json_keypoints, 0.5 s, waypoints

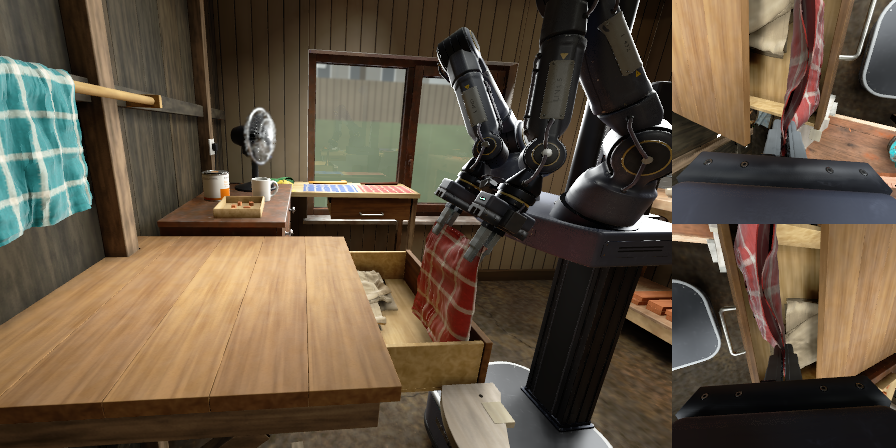R 382 41 923, 45 -2 -89, 89 -3 45, 3. L 390 209 922, 45 -2 -89, -89 3 -45, 8. Base. Camera 761 750 1156, -15 -95 -28, -99 15 4
{"right": {"points": [328.2, 42.9, 1030.6, 372.2, 41.0, 918.4, 392.5, 40.3, 928.6]}, "left": {"points": [336.1, 210.6, 1029.5, 377.9, 208.9, 916.2, 402.5, 208.1, 928.6]}, "base": [0.0, 0.0, 0.000]}

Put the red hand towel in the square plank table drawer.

{"right": {"points": [319.0, 42.3, 1008.7, 361.2, 41.3, 895.9, 379.5, 40.6, 904.5]}, "left": {"points": [330.9, 209.7, 1008.1, 370.6, 209.0, 894.1, 394.1, 208.1, 905.2]}, "base": [0.1, -0.1, 0.000]}
